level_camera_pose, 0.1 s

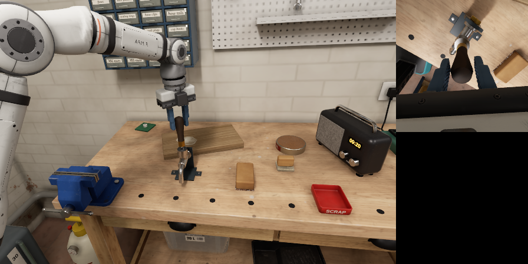R -82 333 671, 0 100 0, 86 0 52, 36. Camera 550, -3 48 88, 100 6 0
R480583418500600500586500552036

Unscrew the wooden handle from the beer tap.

R479583418500600500595499532019
